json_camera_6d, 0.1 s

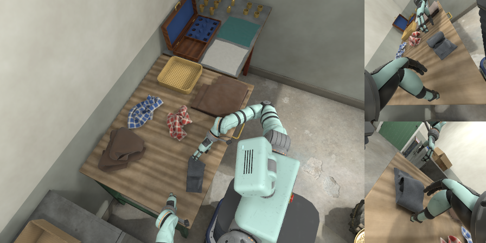R 99 177 1368, -16 62 77, -76 41 -49, 64, tips 13 2 105, 18 77 106, 3 78 105. L -40 397 1226, 5 50 86, 2 86 -50, 58, tips 13 -4 105, 17 -75 106, 4 -75 105. Base. Camera 2148, -5 -50 -86
{"right": {"position": [0.099, 0.177, 1.368], "rotation": [0.625, 0.665, -0.409, -0.764, 0.414, -0.494], "gripper": 0.064, "thumb": [0.013, 0.002, 0.105], "index": [0.018, 0.077, 0.106], "middle": [0.003, 0.078, 0.105]}, "left": {"position": [-0.040, 0.397, 1.226], "rotation": [0.998, -0.041, -0.037, 0.017, 0.864, -0.504], "gripper": 0.058, "thumb": [0.013, -0.004, 0.105], "index": [0.017, -0.075, 0.106], "middle": [0.004, -0.075, 0.105]}, "base": [0.000, 0.000, 0.000]}

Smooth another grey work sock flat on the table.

{"right": {"position": [0.092, 0.181, 1.367], "rotation": [0.703, 0.600, -0.383, -0.697, 0.472, -0.540], "gripper": 0.066, "thumb": [0.013, 0.000, 0.105], "index": [0.018, 0.078, 0.106], "middle": [0.004, 0.079, 0.105]}, "left": {"position": [-0.039, 0.397, 1.226], "rotation": [0.998, -0.041, -0.037, 0.017, 0.864, -0.503], "gripper": 0.058, "thumb": [0.013, -0.004, 0.105], "index": [0.018, -0.074, 0.106], "middle": [0.004, -0.075, 0.105]}, "base": [0.000, 0.000, 0.000]}
